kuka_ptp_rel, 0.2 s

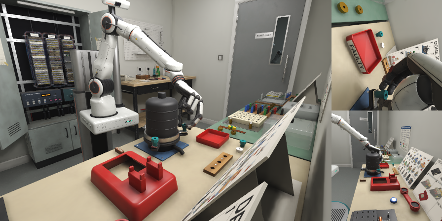R joints -30 13 115 -81 42 41, 630 153 90, 19 -54 -82, 94 34 -1, 19, tips 22 47 176, 35 87 178, 9 88 178, -14 58 82, -31 58 74. Torso joints 465. Base. Camera 1123 -361 361, -74 61 -29, 63 77 1

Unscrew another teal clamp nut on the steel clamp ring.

PTP_REL {A1 -0.24, A2 0.36, A3 -0.44, A4 -0.05, A5 0.97, A6 -0.01}
GRIP(21.3)
SET_thumb({thumb_x 0.1, thumb_y -2.8, thumb_z 0.5})
SET_index({index_x 0.0, index_y 1.6, index_z 0.6})
SET_middle({middle_x -0.2, middle_y 1.9, middle_z 0.7})
